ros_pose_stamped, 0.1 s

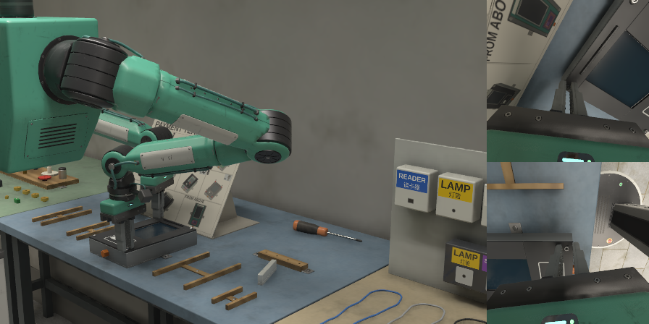R 261 -58 57, 2 0 -100, -98 -17 -2, 17. L 473 80 57, 0 1 -100, -92 -39 0, 8. Base. Camera -654 -1344 638, 70 68 -23, 70 -72 0
right_pose: {position: {x: 0.2606, y: -0.0582, z: 0.0574}, orientation: {x: -0.766, y: 0.643, z: -0.007, w: 0.004}}
right_gripper: {position: 0.0168}
left_pose: {position: {x: 0.4729, y: 0.0801, z: 0.0572}, orientation: {x: -0.834, y: 0.551, z: 0.004, w: 0.002}}
left_gripper: {position: 0.0077}
base: {forward: 0.0000, left: 0.0000, turn_left: 0.000}

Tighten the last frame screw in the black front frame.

right_pose: {position: {x: 0.2609, y: -0.0586, z: 0.0567}, orientation: {x: -0.910, y: 0.415, z: -0.002, w: 0.003}}
left_pose: {position: {x: 0.4749, y: 0.0809, z: 0.0563}, orientation: {x: -0.654, y: 0.756, z: 0.003, w: 0.003}}
left_gripper: {position: 0.0000}
